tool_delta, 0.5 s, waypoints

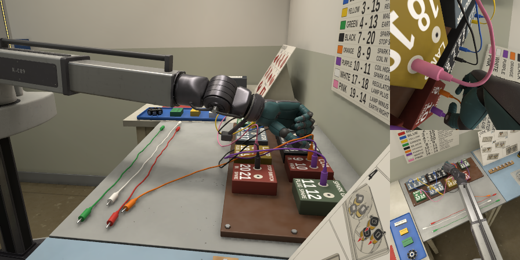R 254 231 613, 63 45 -63, 70 3 72, 6, tips 18 29 104, 18 66 105, 7 36 84, -8 30 75, -18 31 67. Base. Camera 314, -1 30 95, 100 2 0

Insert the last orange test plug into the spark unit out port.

R475439444515502508499i500499500m499501502r500501503l500502505
